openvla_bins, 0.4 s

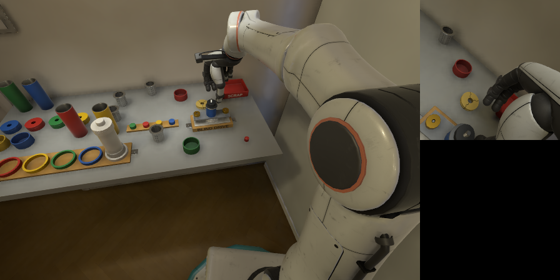R 18 -180 753, -1 66 75, -32 -71 63, 57, tips 20 29 176, 34 107 178, 9 107 178, -14 57 94, -31 56 85. Base. Camera 556, 0 -67 -74

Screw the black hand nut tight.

129 130 127 128 127 127 110 128 128 128 128 128 128 128 128 128 128 128 128 128 128 128 128 128 128
